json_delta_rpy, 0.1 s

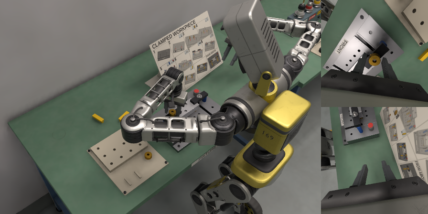R 351 -259 150, 4 50 -86, 100 -8 0, 41. L 337 151 108, 0 0 -100, 91 42 0, 43. Base. Camera -303 875 1185, 48 -48 -74, -71 -71 1

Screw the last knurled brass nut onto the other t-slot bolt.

{"left": {"position": {"x": -0.7, "y": 0.7, "z": 8.0}, "rotation": {"roll": 0.0, "pitch": 0.0, "yaw": 0.5}}}
